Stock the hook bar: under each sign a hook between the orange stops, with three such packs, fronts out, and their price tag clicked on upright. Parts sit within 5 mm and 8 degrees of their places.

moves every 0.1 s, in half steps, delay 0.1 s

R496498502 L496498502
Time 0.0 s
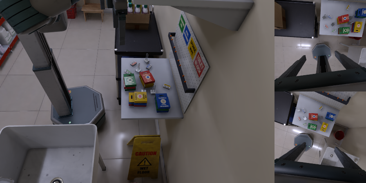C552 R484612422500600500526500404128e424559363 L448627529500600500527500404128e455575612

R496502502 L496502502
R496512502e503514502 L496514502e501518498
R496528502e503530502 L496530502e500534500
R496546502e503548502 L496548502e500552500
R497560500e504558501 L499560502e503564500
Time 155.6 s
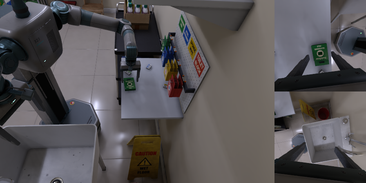C552 R411643321500600500472500404128e329590302 L499728456500600500401500485097e482670539

L499550502
L499562502
L499560502
L498548503
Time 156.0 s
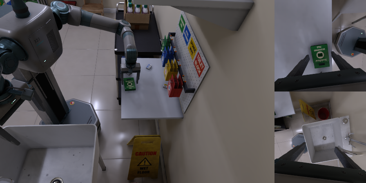C552 R411643321500600500472500404128e329590302 L500736456500600500401500484097e481675538

L498528503
hold
L499504502
L499500502500500500479
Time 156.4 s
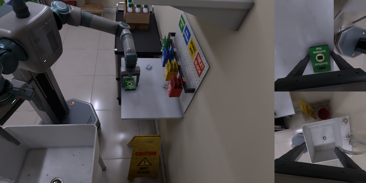C552 R411643321500600500472500404128e329590302 L499741456500600500401500484097e480677538

hold
hold
hold
hold
L500498503498500499497
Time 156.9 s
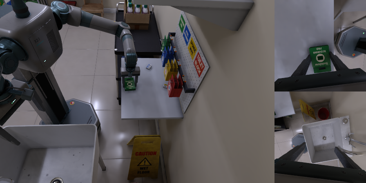C552 R411643321500600500472500404128e329590302 L499741456500600501401500484078e480677538

hold
hold
hold
L499494504
L504486508500504497500
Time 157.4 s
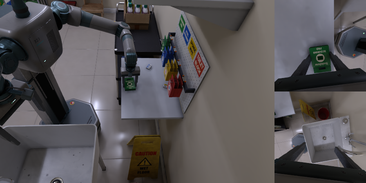C552 R411643321500600500472500404128e329590302 L499741456500600500401500484078e480677539

L521466524503514487500
L541448545504528475500
L566432572508544458500
L586422595514558447500
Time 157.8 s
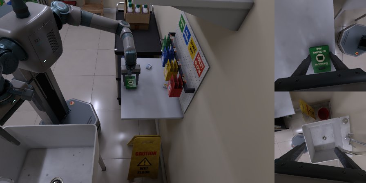C552 R411643321500600500472500404128e329590302 L504736460508600501401509493078e480671544

L597418609521566438500
L603416612529568434500
L597420604536566434500
L585428592542564434500
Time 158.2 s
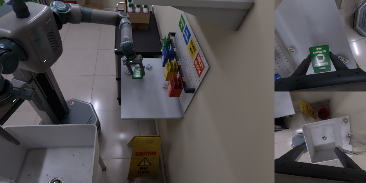C552 R411643321500600500472500404128e329590302 L519723477543590503414540531078e476661560

L567440570549560434500
L549452554555556434500e479484540
L538458542560550433500
L535456546565544434500
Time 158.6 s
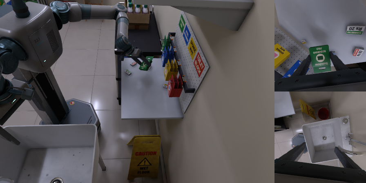C552 R411643321500600500472500404128e329590302 L530714488574567505448552568078e472658569

L542446563567538433500
L549432587570532433500
L556422607572524434500
L558418617571518439500e453474563
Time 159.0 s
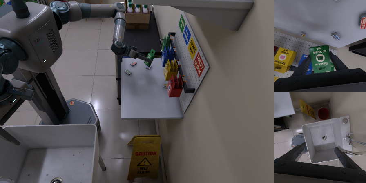C552 R411643321500600500472500404128e329590302 L538705499594534507482533593078e467657577

L558428604561510449500
L553444582546506460500
L539464551530502475500
L525480527
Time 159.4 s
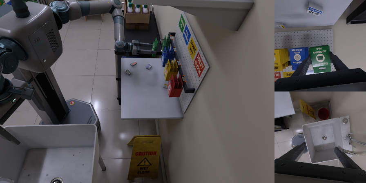C552 R411643321500600500472500404128e329590302 L546695514600506507493506600078e462654583

L513490510
hold
hold
hold
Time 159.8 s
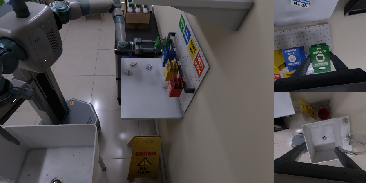C552 R411643321500600500472500404128e329590302 L550693517600500507493500600078e461653585

hold
hold
L497498500
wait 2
L513498500
L530498501500502497500
L543498501
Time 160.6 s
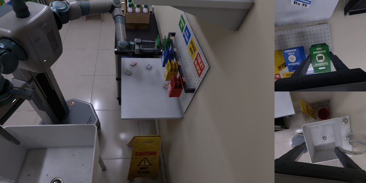C552 R411643321500600500472500404128e329590302 L551693516600500506494500600078e462653584

L543500503
L530500501
L514498501500500500500
hold
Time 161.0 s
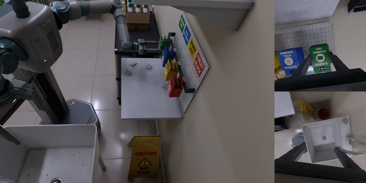C552 R411643321500600500472500404128e329590302 L557693517600499506494500600078e463653583

L499498502
hold
hold
L497498500500500500516
L497498500
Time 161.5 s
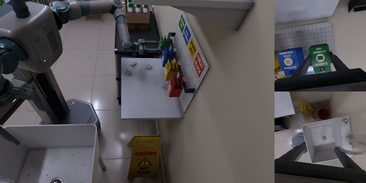C552 R411643321500600500472500404128e329590302 L557693517600500506494500600080e463653582

hold
hold
L496500502
L492500501
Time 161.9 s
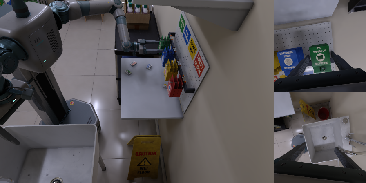C552 R411643321500600500472500404128e329590302 L557693517600499506494500600094e463653582

L480512500502502507500
L466528498504504518500
L454552500508510535500e481478524
L450574499514516554500e474458536
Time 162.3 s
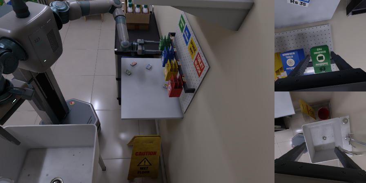C552 R411643321500600500472500404128e329590302 L553697516600508504496498600094e461652585

L448588498518522570500
L448594495520528582500
L445590492519532583490
L445582490514534582500
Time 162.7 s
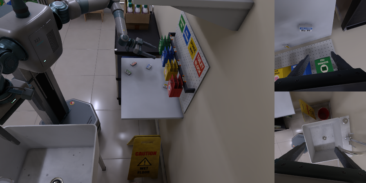C552 R411643321500600500472500404128e329590302 L545712516588547494513488599084e457644590

L445574490512534578490
L447562489509534573500
Re503498500 L449552488508534567492e522440479
L456538485506530558500e527450473
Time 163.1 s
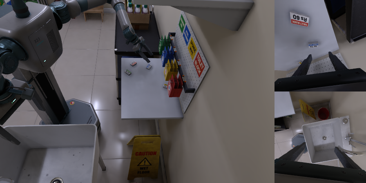C552 R411643321500600500472500404128e329590302 L537724514560579484535492593066e457635591

L464528484503526548500e527470473
L476520486501518534500e523490477
L486512492501510521500e516500482
L494508495
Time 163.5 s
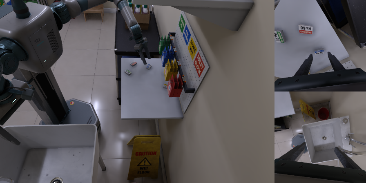C552 R411643321500600500472500404128e329590302 L533728512539590480547499588066e460631587

hold
hold
L497498500
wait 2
Re504490495 L503510500
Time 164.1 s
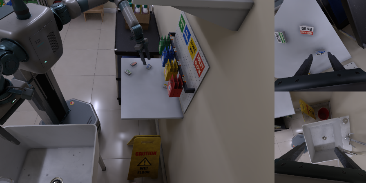C552 R411643321500600500472500404128e329591303 L533729512537591480548500588066e461631587

L508524496500502500500e514520488
L516542492
L519556489
L519552489
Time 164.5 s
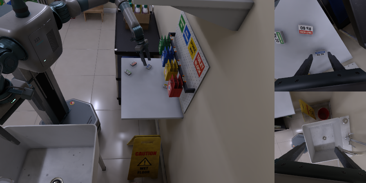C552 R411643321500600500472500404128e329590302 L535733511537591480548500588066e463634584

L516540490
L509524495
hold
hold
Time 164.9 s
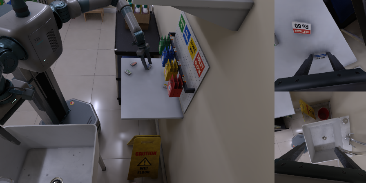C552 R411643321500600500472500404128e329590302 L537740509537591480548500588066e466637581

L499498502500500500460
L499498502500500500460
L499498502500500500460
L497498500500500500490
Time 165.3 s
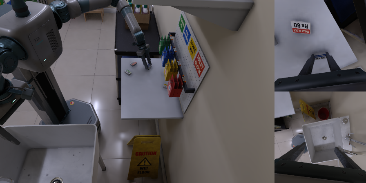C552 R411643321500600500472500404128e329590302 L538740509537591480548500588049e466637581

L497498500500500500490
L497498500500500500490
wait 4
L499494502500498500500
L498486499497494500500
L501472496493482499500
L502458491487466500500
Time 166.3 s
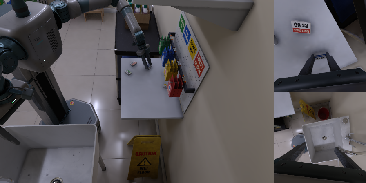C552 R411643321500600500472500404128e329590302 L538739509537591480547501588049e465637582

L502448484478446498500
L504442478471428498500
L505442474464416497500
L507440472460410496500e502510497
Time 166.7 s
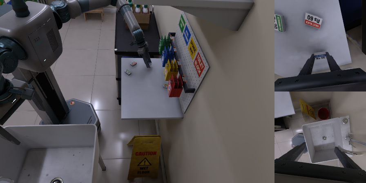C552 R411643321500600500472500404128e329590302 L538731506543588481518512598049e464637583

L508440473457410497500e504510495
L507442475454410494500e506510492
L507442475451412495500
L507446475448412492500
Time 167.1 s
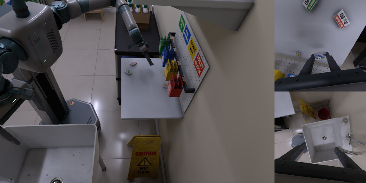C552 R411643321500600500472500404128e329590302 L540722502554583485470535589049e464639583

L507450478445414492500
L508456481443416491500
L508460486442418490500
L507464488439420487500
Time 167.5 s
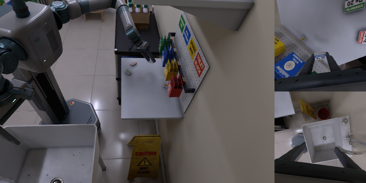C552 R411643321500600500472500404128e329590302 L541715499562578489440556558049e465642582

L507468491436422488500
L507468491434424487500e506532489
L509468492433426485500e506532489
L509468492431428484500e507536485
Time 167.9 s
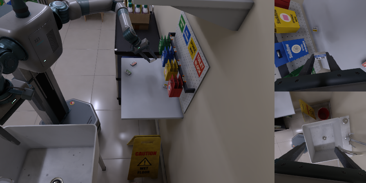C552 R411643321500600500472500404128e329590302 L543709497572569493431572498049e466648580

L509470492428430484500e506540482
L506470492427432483500e506540482
L507466491425434482500
L505460487424436481500
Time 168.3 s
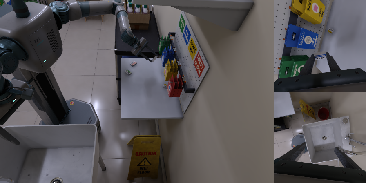C552 R411643321500600500472500404128e329590302 L544704495580560497448566446049e467655578

L506442477422438479500
L503424464420442478500
L501404453420444478500
L502396446423450478500e537524433
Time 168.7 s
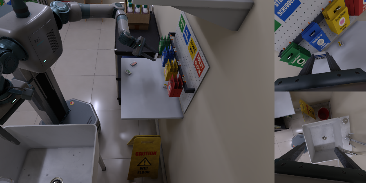C552 R411643321500600500472500404128e329590302 L545695491586551501479537410049e470661572

L508404451435460482500
L514424463451470485500
L514452478469482491500
L515474491
